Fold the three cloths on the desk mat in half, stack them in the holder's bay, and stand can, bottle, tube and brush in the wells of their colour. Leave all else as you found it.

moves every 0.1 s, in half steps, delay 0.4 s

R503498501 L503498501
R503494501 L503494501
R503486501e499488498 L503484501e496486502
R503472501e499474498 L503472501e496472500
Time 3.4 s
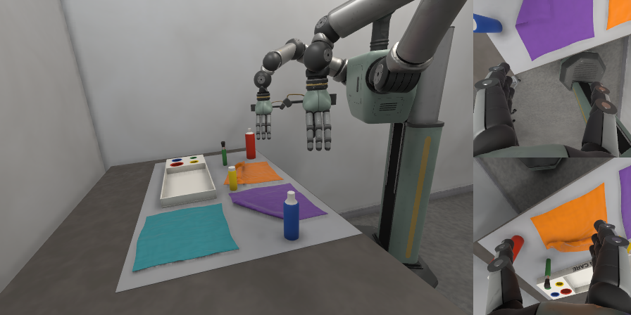C516 R530555516499600500482500402126t500425645i523574647m500574647r477574647e578463571 L558543425499600500519500598126t500576645i523426647m500426647r477426647e619446387

R503460503e499464498 L503460501e496462500
R503452503e501458497 L503450503e499458503
R503448501e500456496 L501446502e500456504
R503452501e500460496 L503452501e496458502
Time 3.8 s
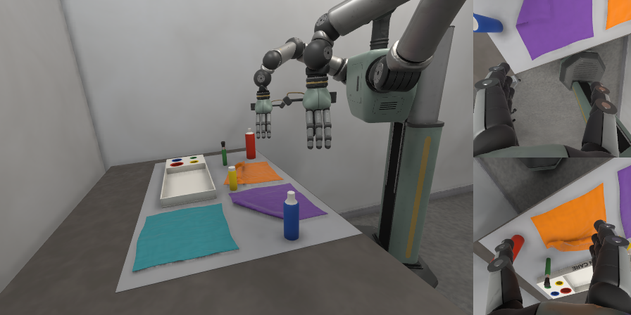C516 R529551515500600500482500402126t500425645i523574647m500574647r477574647e578460571 L558540425499600500519500598126t500576645i523426647m500426647r477426647e620443387

R503458501e498462496 L503460501e496460500
R501458502e498462496 L503460503e494458502
R501458502e498462496 L503458503e496458502
R503458501e498462496 L503456501e496460500
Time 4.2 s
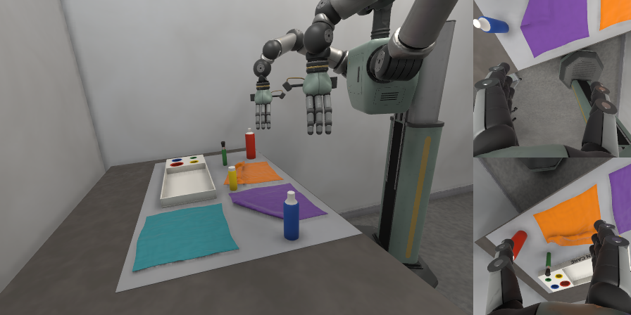C516 R530541516500600500482500402126t500425645i523574647m500574647r477574647e578450571 L558529425499600500519500598126t500576645i523426647m500426647r477426647e620434387

R504460500e498462496 L503458501e496460500
R504458500e498460496 L503458501e496460502
R503458503e499460498 L503456501e496458502
R502458504e499460498 L503456503e496458502
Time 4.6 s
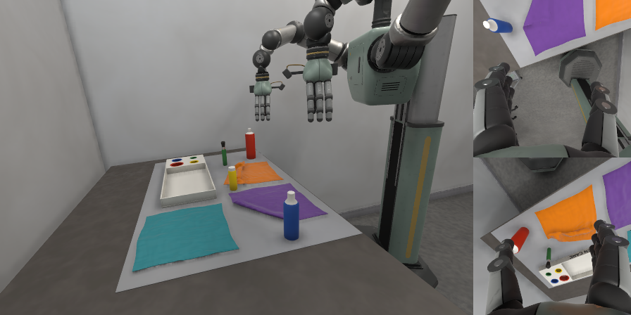C516 R529532516500600500482500402126t500425645i523574647m500574647r477574647e578441571 L558521425499600500519500598126t500576645i523426647m500426647r477426647e620425387

R501458502e498462496 L503460503e494460500
R503462501e498464496 L503462501e493460499
R504472500e495470498 L503472501e488466498
R503484501e497482497 L503484501e490480498
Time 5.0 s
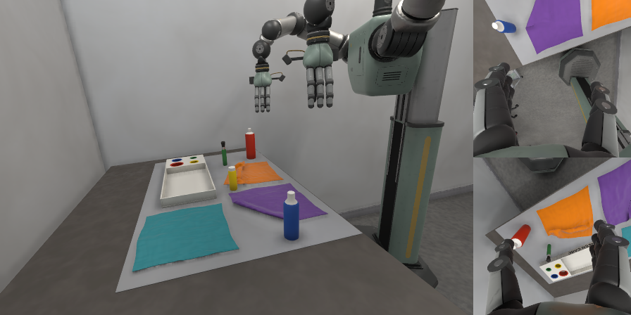C516 R530523516500600500482500402126t500425645i523574647m500574647r477574647e578432571 L558512425499600500519500598126t500576645i523426647m500426647r477426647e620416387

hold
hold
hold
hold
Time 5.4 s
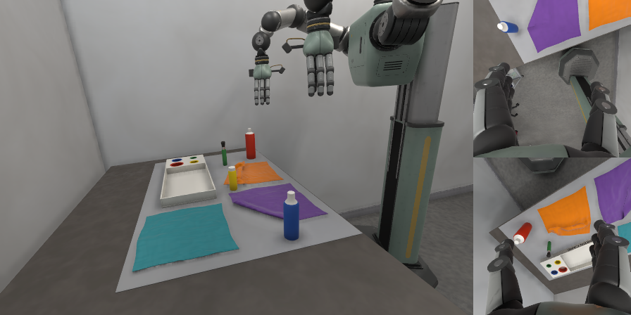C516 R530517515499600500482500402126t500425645i523574647m500574647r477574647e577425571 L558506425499600500519500598126t500576645i523426647m500426647r477426647e619409387

hold
R503498503 B502501504
B507505513
B514511526
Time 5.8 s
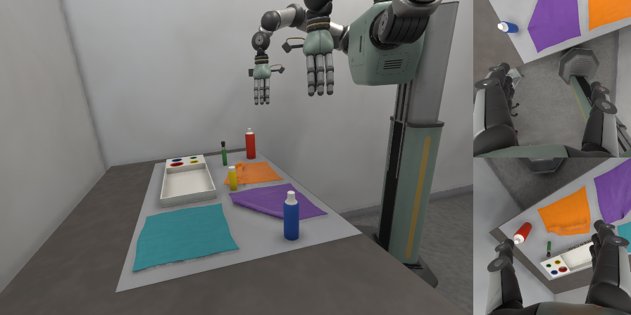C516 R529517515500600500482500402126t500425645i523574647m500574647r477574647e578425571 L558506425499600500519500598126t500576645i523426647m500426647r477426647e619409387

B522516539
B528521550
B532525560
B535528567
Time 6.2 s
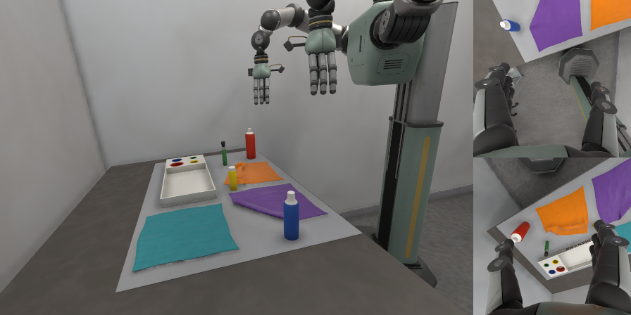C516 R527517510499600499486499401126t500425645i523574647m500574647r477574647e572425566 L559505420499600500515500599126t500576645i523426647m500426647r477426647e621409384

B538530572
B539531574
L503498503 B538531574
B537530571
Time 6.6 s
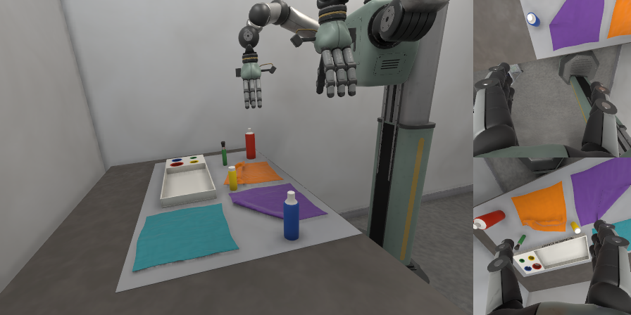C516 R512517477500600500503500400126t500425645i523574647m500574647r477574647e548426541 L560506394499600500497500600126t500576645i523426647m500426647r477426647e628409370

B535528567
B531525560
B526520550
B521516540
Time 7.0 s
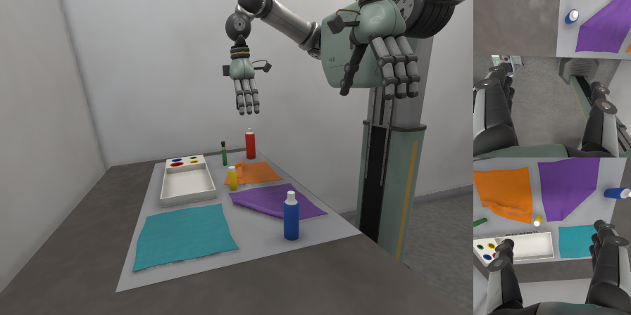C516 R504517433500600500525500403126t500425645i523574647m500574647r477574647e525425504 L569506363499600500475500597126t500576645i523426647m500426647r477426647e641409355

B514510527
B507505513
hold
hold
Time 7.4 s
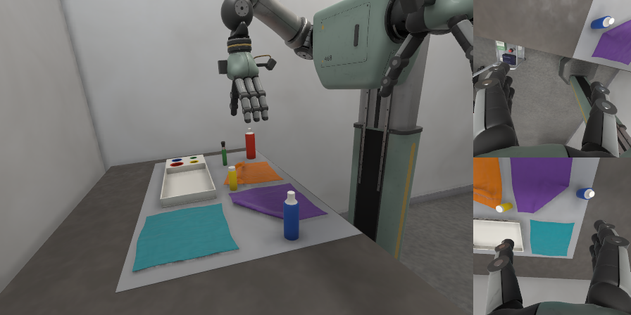C516 R505517402500600500540500409126t500425645i523574647m500574647r477574647e513425475 L580506343499600500460499592126t500576645i523426647m500426647r477426647e652409347

hold
hold
hold
hold
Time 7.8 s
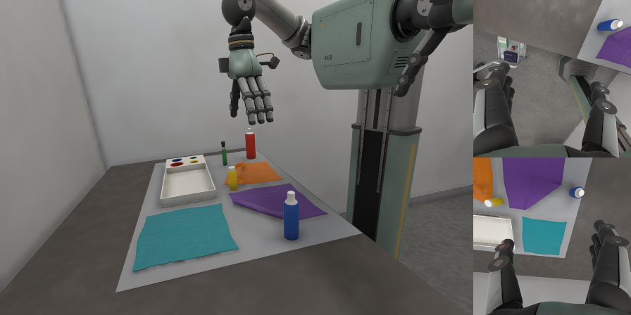C516 R505517398500600500542500409126t500425645i523574647m500574647r477574647e512425471 L581506341499600500458500591126t500576645i523426647m500426647r477426647e654409346

hold
hold
hold
R502500504500498500500
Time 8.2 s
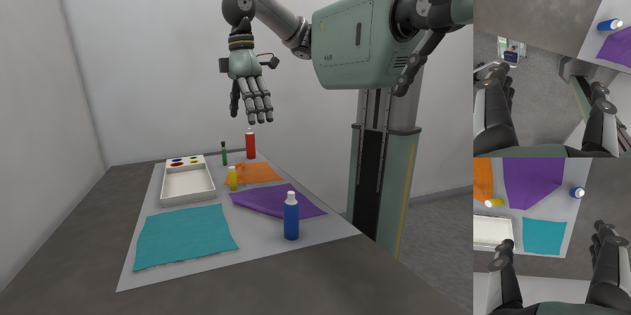C516 R505517397500600500542500409126t500425645i523574647m500574647r477574647e512425471 L581506340499600500458500591126t500576645i523426647m500426647r477426647e653409345

R497502503500496500500
R493502505500490500500
R491504510500486500500
R490506513498482501500 L502498504
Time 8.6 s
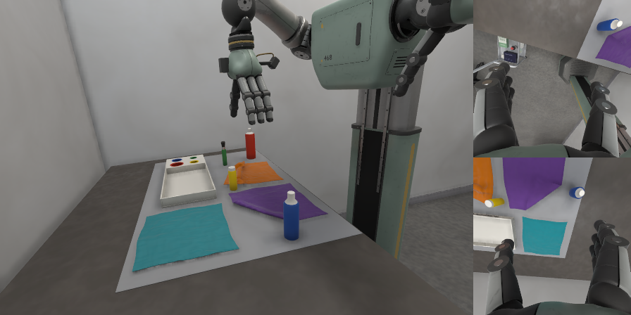C516 R505517398500600500543500410126t500425645i523574647m500574647r477574647e512425471 L581506341499600500458500591126t500576645i523426647m500426647r477426647e653409345

R486508514498476501500e490510506
R483510516500470500500e490512506
R481514517500466500500e490510506
R477516518498464501500e489510509
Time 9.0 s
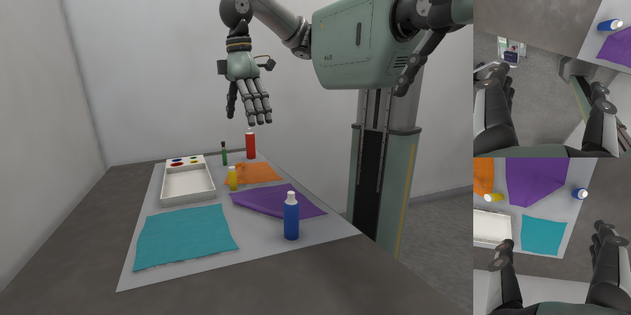C516 R503519399500600500552500414126t500425645i523574647m500574647r477574647e511425472 L581506341499600500458500591126t500576645i523426647m500426647r477426647e653409345

R474518522498460501500e488510512
R474520526501454502500e488512512
R474520526501452502500e488512512
R473522529500450500500e485514517
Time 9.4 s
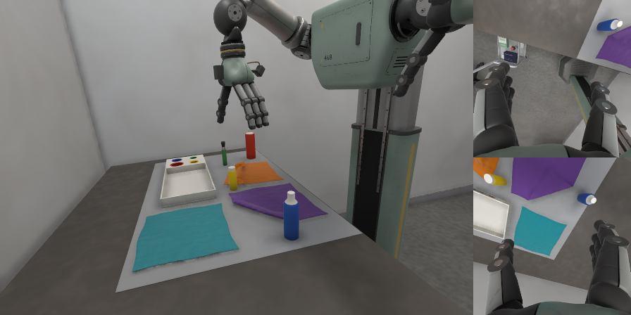C516 R499522402500600499571500430126t500425645i523574647m500574647r477574647e509427474 L581506341499600500458500591126t500576645i523426647m500426647r477426647e653409345

R471524529498446501500e484514520
R470526532499444503500e484514520
R472528536501442502500e485514517
R472530538500440500500e484516520
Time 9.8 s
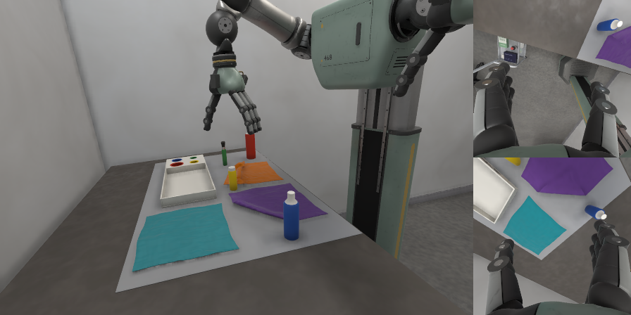C516 R493527407499600499592500460126t500425645i523574647m500574647r477574647e506430478 L581506341499600500458500591126t500576645i523426647m500426647r477426647e653409345

R472530538500440500500e484518520
R471532540501438502500e485518521
R474532541501438502500e485518521
R475532543503438501500e485520521
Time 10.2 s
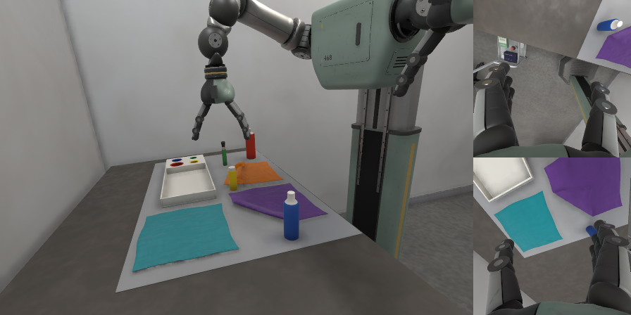C516 R486533414499600499600501503126t500425645i523574647m500574647r477574647e502432483 L581506341499600500458500591126t500576645i523426647m500426647r477426647e654409345

R478532542502438499500e487518521
R479534543500438500500e488516522
R481532543500440500500e488514524
R483530542502442499500e490516522
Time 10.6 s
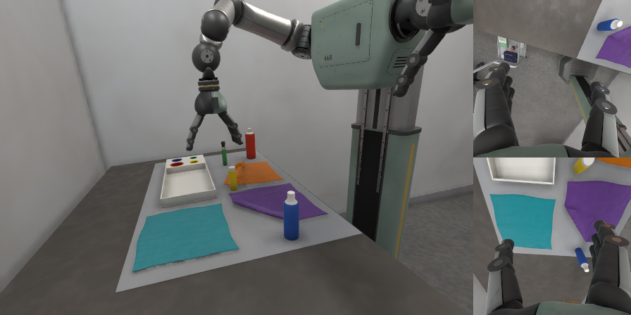C516 R480540422498600499588502547126t500425645i523574647m500574647r477574647e499436489 L581506341499600500458500591126t500576645i523426647m500426647r477426647e654409345

R485530543502444499500e491516519
R487530542502448499500e491516521
R488528540500450500500e491516521
R490526539500452500500e492514518
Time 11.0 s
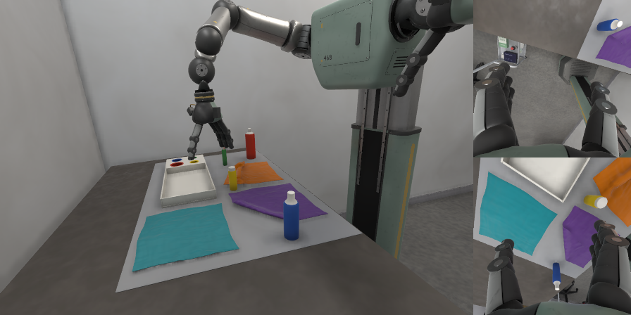C516 R475548431499600500558501582126t500425645i523574647m500574647r477574647e496439494 L581506341499600500458500591126t500576645i523426647m500426647r477426647e654409345

R491524536502456499500e494514516
R494522533502460499500e495512513
R495520530500462500500e494512518
R496518528500466500500e495514513
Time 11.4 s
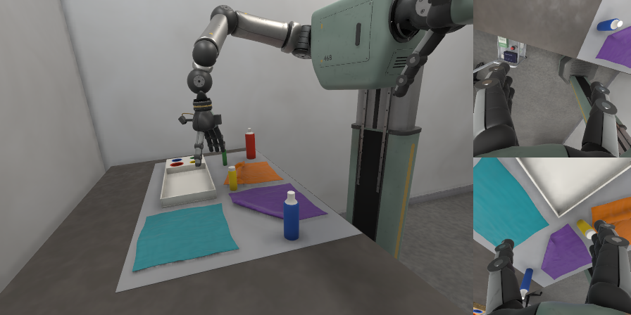C516 R472555440499600501523500597126t500425645i523574647m500574647r477574647e494442499 L581506341499600500458500591126t500576645i523426647m500426647r477426647e654409345

R497516525502472499500
R498512520500478500500
R498508516499482498500
R499506513500486500500
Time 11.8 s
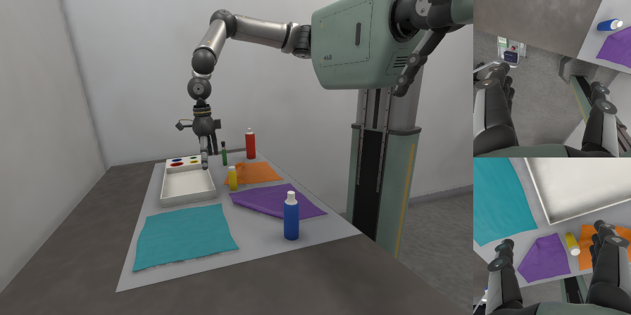C516 R471559446499600501494499600126t500425645i523574647m500574647r477574647e493445503 L581506341499600500458500591126t500576645i523426647m500426647r477426647e654409345

R499502509500492500500
R500500506500496500500
hold
hold
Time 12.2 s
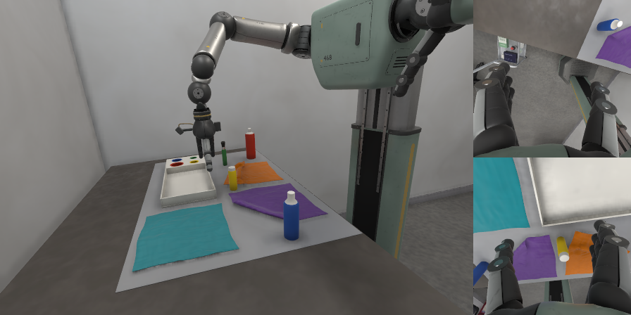C516 R470562449500600502480498598126t500425645i523574647m500574647r477574647e493445505 L581506341499600500458500591126t500576645i523426647m500426647r477426647e654409345

hold
hold
hold
R503498503
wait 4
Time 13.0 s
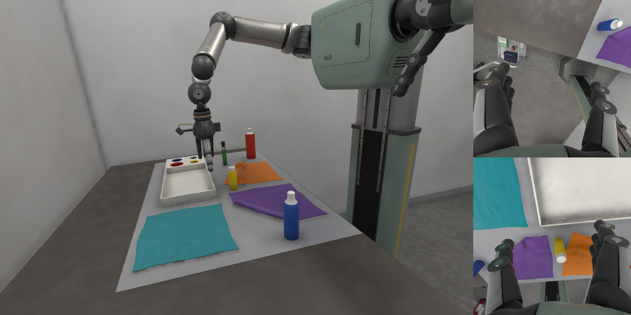C516 R470562450500600502478498598126t500425645i523574647m500574647r477574647e493445505 L581506341499600500458500591126t500576645i523426647m500426647r477426647e654409345

L501500502500498500500
L503502501501492502500
L503504501503486503500
L504506500504480505500
L503510501507474506500
L503514503509468507500
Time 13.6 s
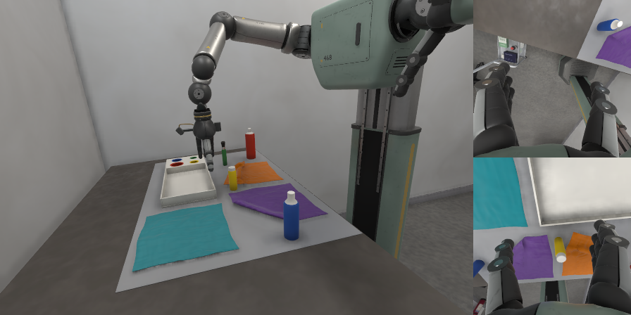C516 R470562450500600502478498598126t500425645i523574647m500574647r477574647e493445505 L581506341499600500457500590126t500576645i523426647m500426647r477426647e654409345

R501498502 L502516504509464507500
L500520506511460506500
L498524510514456507500e521550478
L495528513518452506500e521560474
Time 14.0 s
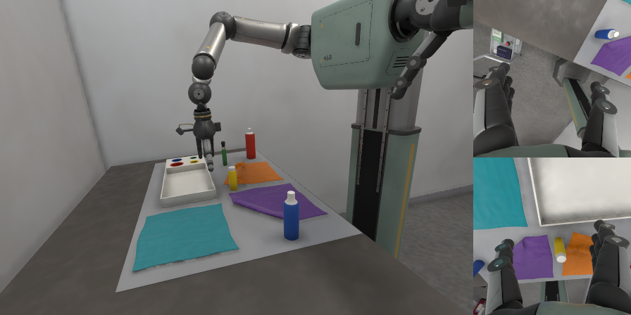C516 R470562450500600502478498598126t500425645i523574647m500574647r477574647e493445505 L581508340495600504442494581126t500576645i523426647m500426647r477426647e658415343

L492530516519450505500e517564473
L485534521521448504500e515566474
L479536528524446501500e505572472
L476536536527446497500e498578470
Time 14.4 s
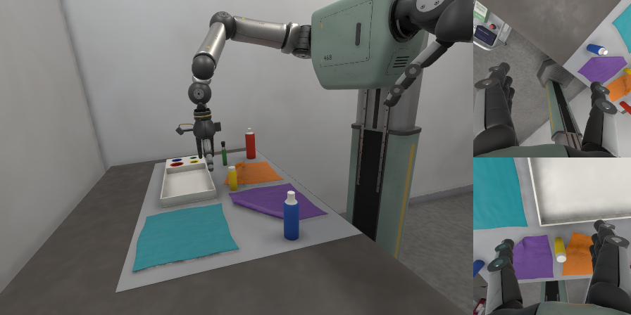C516 R470562450500600502478498598126t500425645i523574647m500574647r477574647e493445505 L581513342487598512420483558126t500576645i523426647m500426647r477426647e664425339

L470536543531446496500e492582471
L464536550532448493500e483582470
L459534556531448491500e473584472
L455532564531450487500e462582472
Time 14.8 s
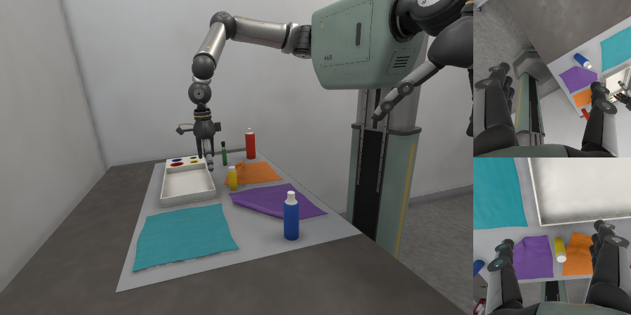C516 R470562450500600502478498598126t500425645i523574647m500574647r477574647e493445505 L577521346478595522405474518126t500576645i523426647m500426647r477426647e666440333

L452528572532454484500
L450526577533456480500
L452522581529458477500e430570477
Re498508501 L453518585526460474500e421556481
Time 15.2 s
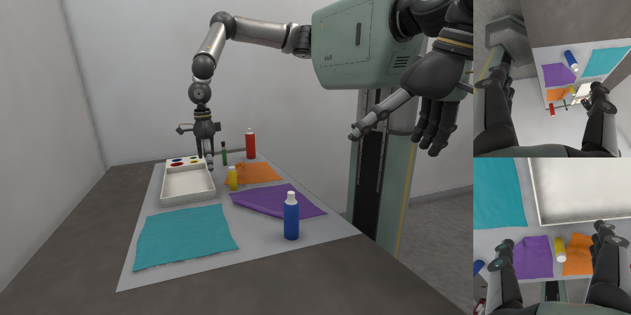C516 R470562450500600502478498598126t500425645i523574647m500574647r477574647e493445505 L568529357472589535405481474126t500576645i523426647m500426647r477426647e661458327

L456514586523464471500e413542484
L462512585520466470500e407538489
L467510581515468470500e404526494
L472510579510470468500e402514498
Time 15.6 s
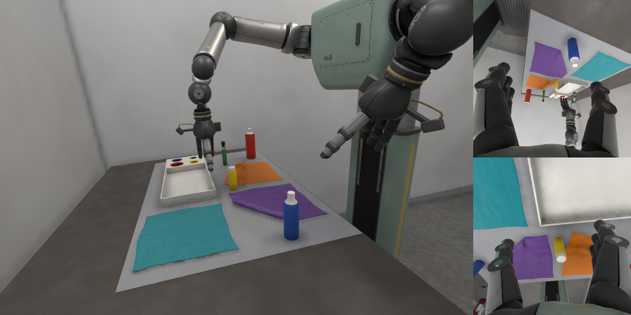C516 R470562450500600502478498598126t500425645i523574647m500574647r477574647e492445505 L557535374472584547418505443126t500576645i523426647m500426647r477426647e647472323

L477510575506472467500e403506502
L485510567500472470500e405496507
L489510561496472469500e407488511
L492510553493472473500e408478514
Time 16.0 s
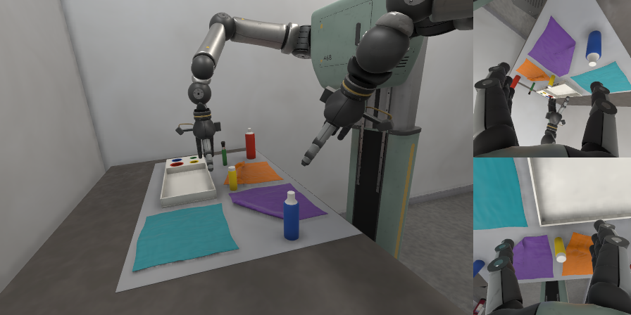C516 R470562450500600502478498598126t500425645i523574647m500574647r477574647e492445505 L548538392479582553439531427126t500576645i523426647m500426647r477426647e626478321

L496512543489474474500e416472518
L499512533486474478500e418464521
L499512524485474480500e428466524
L502512516484474483500e434464523
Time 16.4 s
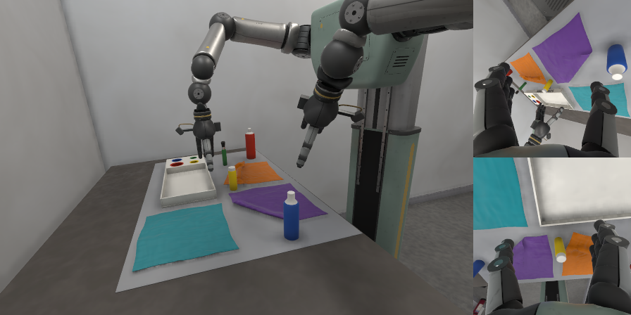C516 R470562450500600502478498598126t500425645i523574647m500574647r477574647e492445505 L545541406488586549464543417126t500576645i523426647m500426647r477426647e606475323

Re500504496 L502510510483474485500e442460527
L502512504482476488500e447462524
L499510498482478492500e454466526
L500508496484480494500e462466524
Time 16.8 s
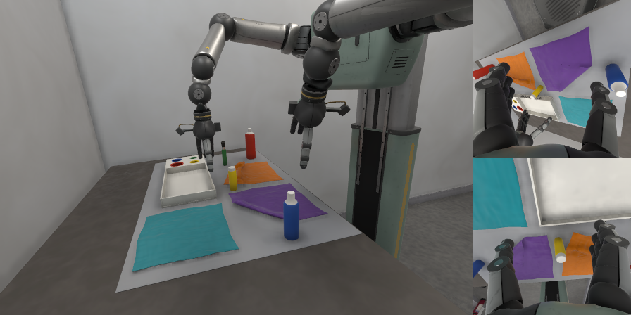C516 R470562450500600502478498598126t500425645i523574647m500574647r477574647e492445505 L544544412495592539489538408126t500576645i523426647m500426647r477426647e590467328

L501506493487482495500e472468521
L499504492488486496500
L501504493488488498500e477480518
L500502494491490499500
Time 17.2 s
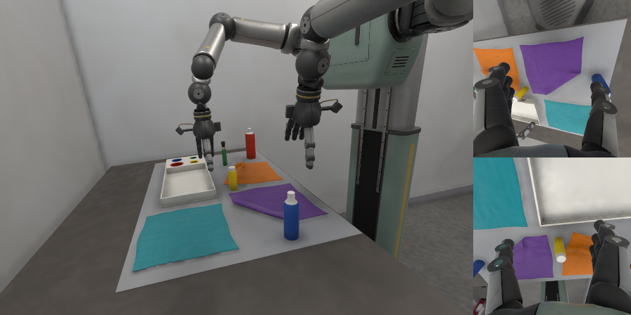C516 R470562450500600502478498598126t500425645i523574647m500574647r477574647e492445506 L544547412497597525509526404126t500576645i523426647m500426647r477426647e581459333

L500502496494494500500
hold
Le497494503
L502498499500500500500
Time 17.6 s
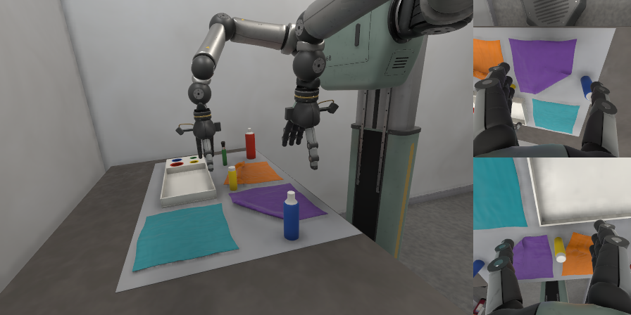C516 R470562450500600502478498598126t500425645i523574647m500574647r477574647e492445506 L544548410497599517520517403126t500576645i523426647m500426647r477426647e576454337

hold
hold
L503498501
hold
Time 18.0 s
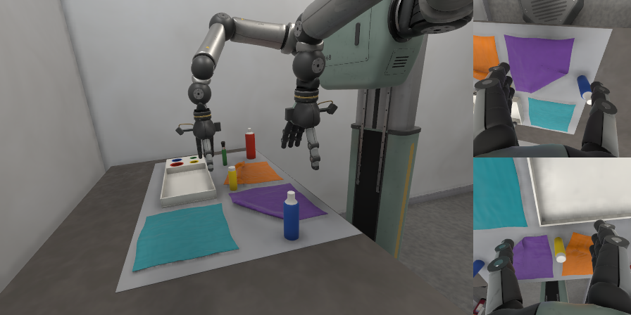C516 R470562450500600502478498598126t500425645i523574647m500574647r477574647e492445505 L543549410496599515521515403126t500576645i523426647m500426647r477426647e575453337

L503498503
L505496502
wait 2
R503500501 L502502504
R503508501t500503500i500496500m500496500r500496500 L497512514t500496500i500504500m500504500r500504500
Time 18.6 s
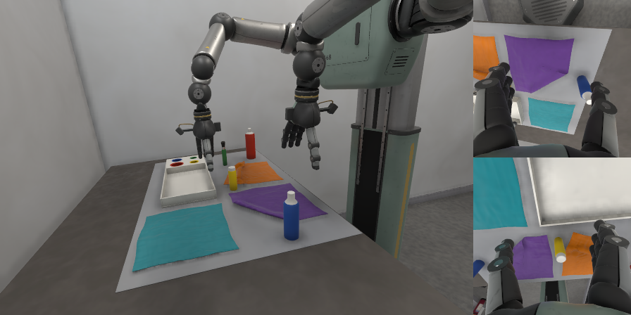C516 R470562450500600502478498598126t500425645i523574647m500574647r477574647e492445505 L544548410497599515521515403126t500576645i523426647m500426647r477426647e576453337

R503520503t500507500i500493500m500493500r500493500e495530498 L490528528t500493500i500508500m500508500r500508500
R503532503t500510500i500490500m500490500r500490500e492546501 L482548544t500490500i500510500m500510500r500510500
R503538503t500511500i500490500m500490500r500490500e493546503 L475562558500498500500t500489500i500510500m500510500r500510500
R503532503t500509500i500489500m500489500r500489500e494540502 L472570568t500490500i500510500m500510500r500510500
